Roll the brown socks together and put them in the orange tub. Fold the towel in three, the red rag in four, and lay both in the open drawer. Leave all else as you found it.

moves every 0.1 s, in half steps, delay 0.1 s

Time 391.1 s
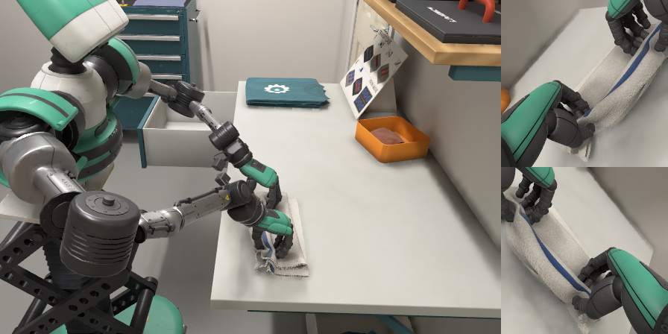C531 R516675449504600502591495541021t515523624i522561626m504557626r487549622l472550610e448600369 L511676490504600498404505528010t516466623i521441626m504441625r487446622l472446609e452635577

R499500494t505541481i498475489m501488494r500500499 L501498506r500502500
R501488494t504538482i497475489m501487494r500498500l500498500 L500486504t505465480i498526488m501512495r500503500l500502500
R501478494i497474488m501486494r500497500l500497500 L502476504t505465480i498527488m501513495r500504499
R503470494t504537481i498472488m500484494r500496500l500497500 L502468504t505464480i497528488m501514495l500503500
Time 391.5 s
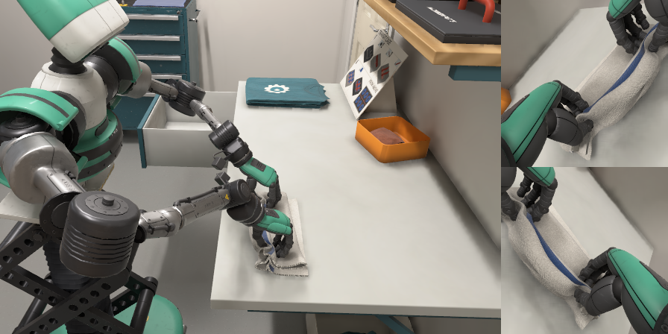C531 R516675449504600502591496541009t517533622i522558626m504556625r488552622l472553610e448600369 L510675490504600499404504528005t516462622i521441626m504442625r487446622l472445610e452633577

R506462496t504538480i498471487r500495499l501497500 L506458505r501503499
R512452497i498470487m502483493e500472500 L512448505i497529487m500514494r501504500l501502500
R518444496t505540479i498469486m505484493 L516442505t504463479i496530486m500515493l501502500
R520444496t505541479m503483492 L516444505t504462479r500504499
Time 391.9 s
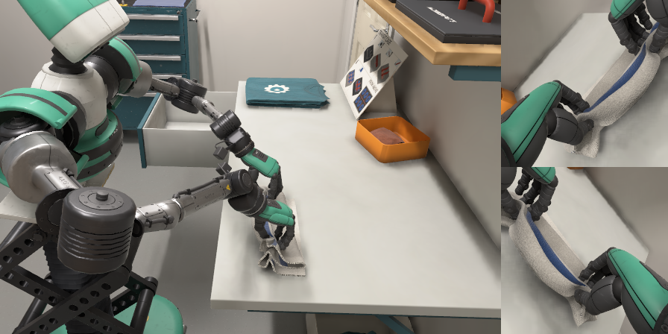C531 R517668448504600502591496541007t516533623i521557627m501554626r487549622l472550610e448597368 L511668490504600499404504528004t517461622i523441627m505443626r487448622l472448610e454631577

R512462497i497468485m501482491 L510464505t504462478m500515493l500502500
Rt504542478i497467484 Lt504461478i496530486r500504499
Rm501481490 L502496504i496531486
hold
